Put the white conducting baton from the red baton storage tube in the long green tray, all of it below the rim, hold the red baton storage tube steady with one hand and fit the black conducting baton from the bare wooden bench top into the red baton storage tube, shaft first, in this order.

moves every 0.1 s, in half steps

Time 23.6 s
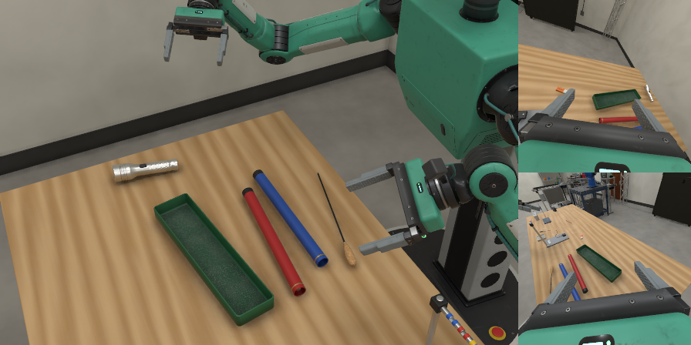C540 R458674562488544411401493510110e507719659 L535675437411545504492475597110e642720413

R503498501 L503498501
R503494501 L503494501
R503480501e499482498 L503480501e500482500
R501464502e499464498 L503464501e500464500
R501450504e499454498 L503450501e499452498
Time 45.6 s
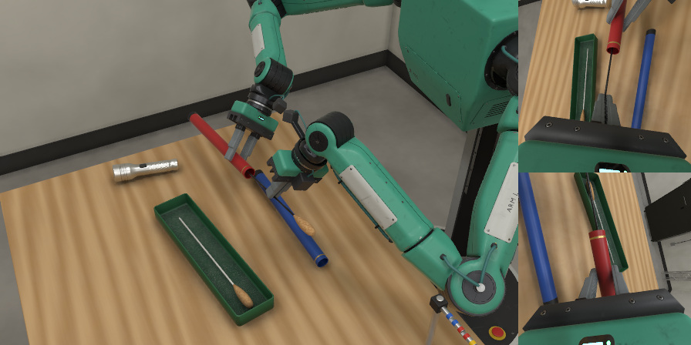C540 R479724532456565438433430475027e501686659 L500717498449584518582542539003e590717434

L462522575511500507500
L467522564516500509500
L474520552518500510500
L480516541517500511500
L486510528514500510500
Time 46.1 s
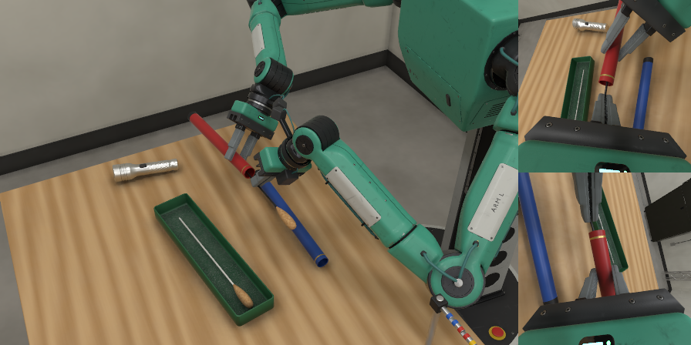C540 R479724532456565438433430475027e501686659 L492722512443577528579542544003e586724445

L493504517509500507533
L498500507
L501498502503500501500
hold
hold
hold
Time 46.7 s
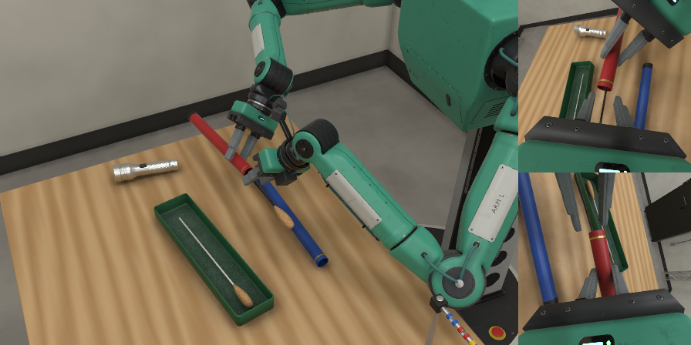C540 R479724532456565438433430475027e501686659 L491723514441574531578542546036e587726446

hold
L504498499
L506498494
L512498481500502500500
L520498466503502501500
L531498449505504502500
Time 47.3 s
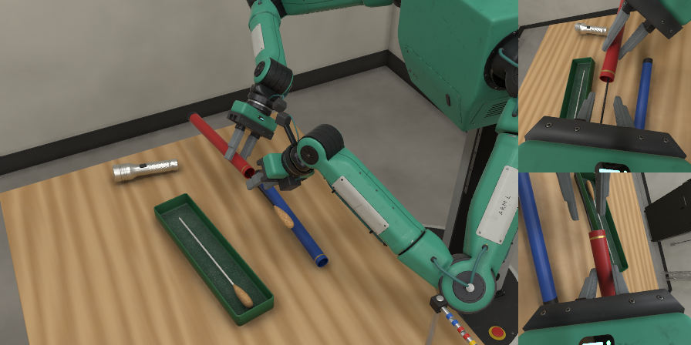C540 R479724532456565438433430475027e501686659 L494723509441574533578542546036e591726443

L540500433506506504500e571494454
L543500423506506504500
L544502421508506504500
L542500426508506504500
L540500433506504504500
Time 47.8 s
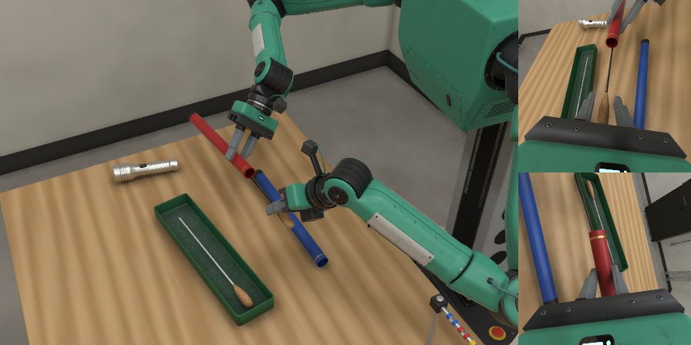C540 R479724532456565438433430475027e501686659 L505723490440569541579542544036e612721429

L531500449505504502500
L520500467
L509500484
L503500497501500502500
hold
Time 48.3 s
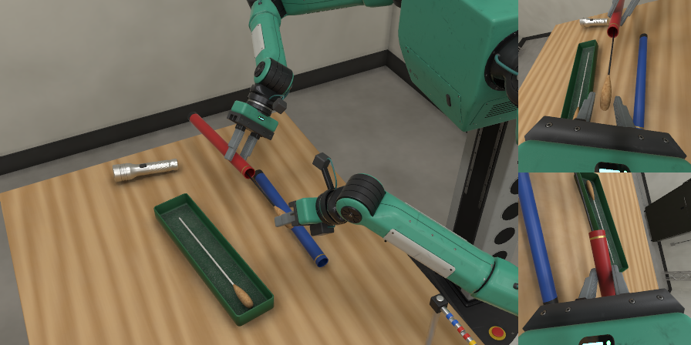C540 R479724532456565438433430475027e501686659 L508724483440567543579542544036e621718425

L503498501500500500480
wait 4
L501498502500500500495
hold
hold
hold
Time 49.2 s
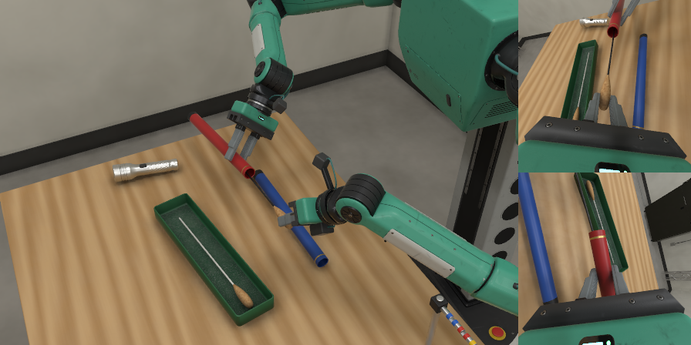C540 R479724532456565438433430475027e501686659 L508724483440568543579542544019e621718425

L497492510496500499500
L491486522492500496500
L481480536489500493500
L475476549487500492500
L470478559485500493500
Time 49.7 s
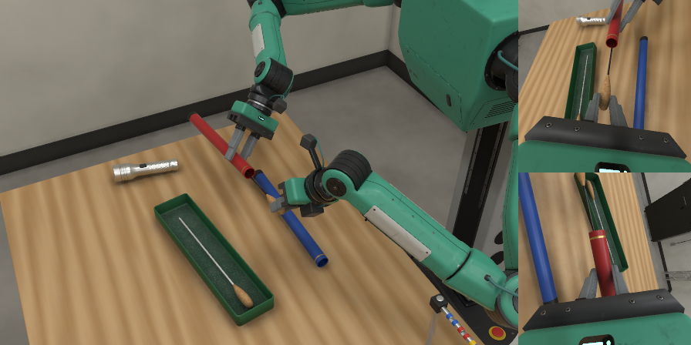C540 R479724532456565438433430475027e501686659 L503720492444574537581542540019e609718427

L466484567487500494500
L464496572e417516552
L462504573
L467508564500500500500
L475504551
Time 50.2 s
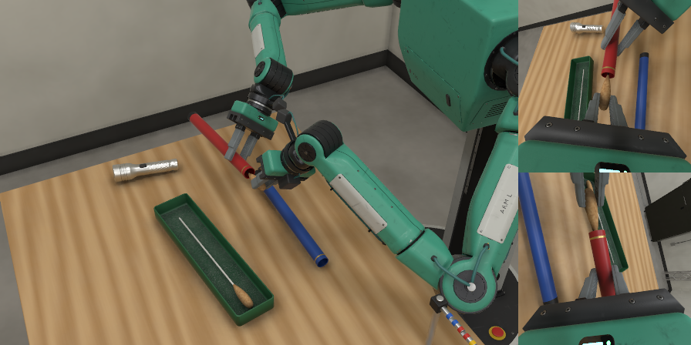C540 R479724532456565438433430475027e501686659 L494720509446577533582542539019e589721439

L484502533
L491502518500500500516
L498500507
hold
hold
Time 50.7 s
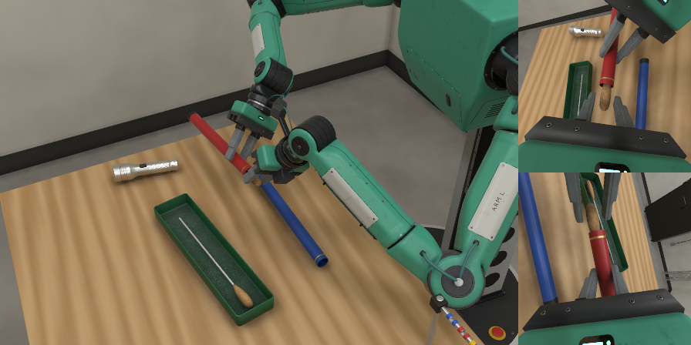C540 R479724532456565438433430475027e501686659 L492721513446577533582542539035e585722443

hold
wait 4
L506496492
L512494481
L521490463
L526486453
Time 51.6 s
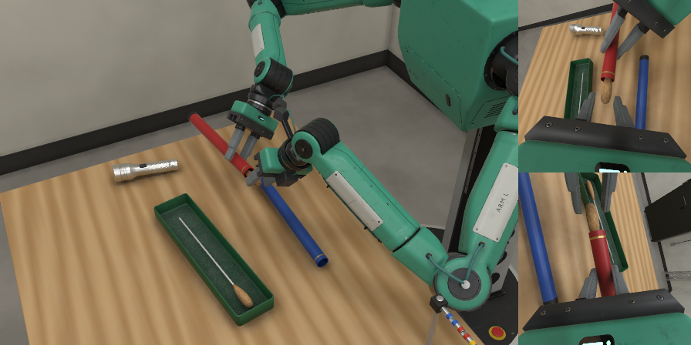C540 R479724532456565438433430475027e501686659 L493720510446577533582542539035e588721440

L520486448
L511488454
L498490471
L490494489
L487498498
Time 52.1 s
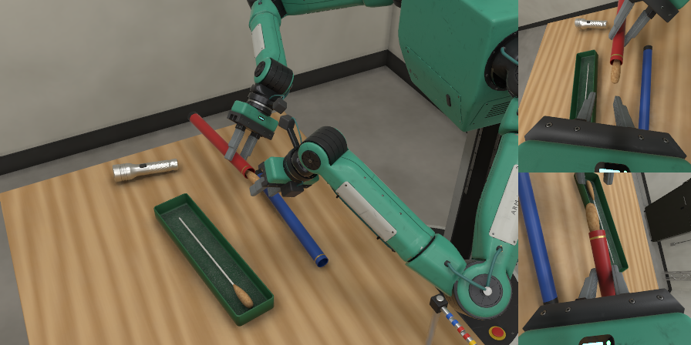C540 R479724532456565438433430475027e501686659 L496717499446577533582542538035e592718434

L490500501
hold
L501498502
hold
hold
L497500503501500502500
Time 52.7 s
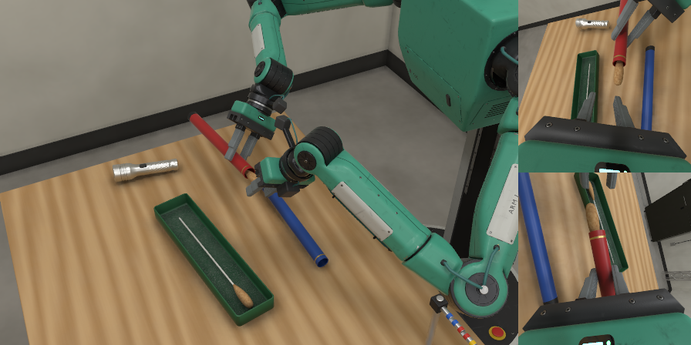C540 R479724532456565438433430475027e501686659 L494717499445577533582542539035e591718434

L493502509503502501500
L488506521503502501500
L481506532501502502500e478512527
L478504541501502502500e469512534
L478504546e465510533
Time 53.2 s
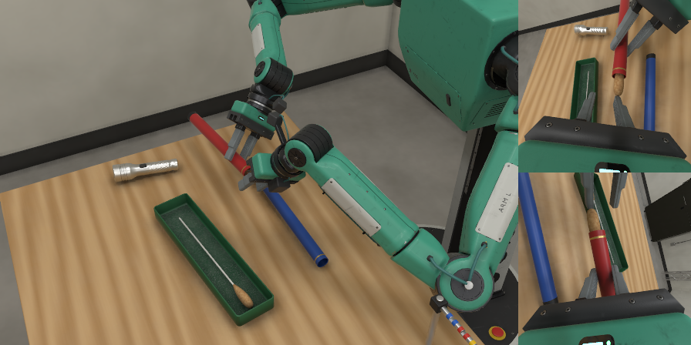C540 R479724532456565438433430475027e501686659 L489719507445576535583542538035e587720439

L480502541e468506528
L484500533e473504524
L488498527
L491498524
L495496517
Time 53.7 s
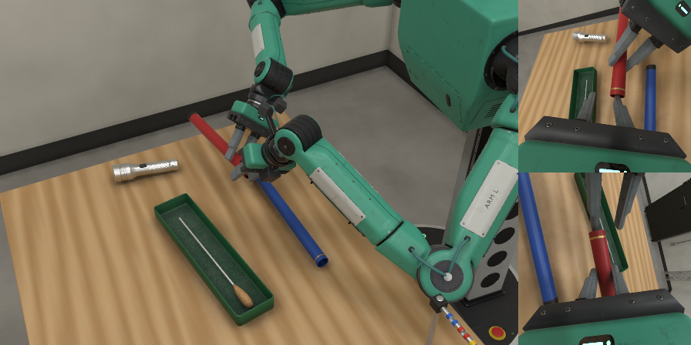C540 R479724532456565438433430475027e501686659 L484719515445576535582542538035e580721445

L497498510
L502498499
L508496487
L519490468
L527484457
